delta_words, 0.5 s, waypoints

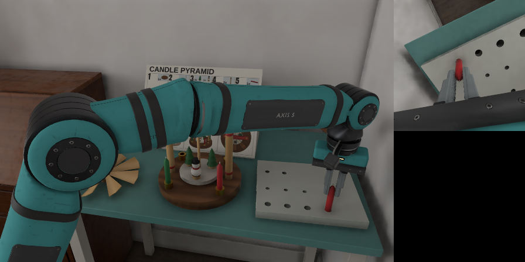R 313 505 602, 0 100 0, -92 0 39, 14. Camera 1394, -2 48 88, 100 4 0

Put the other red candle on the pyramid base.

R left 1 up 28 away 1 tipaway 0 close 14
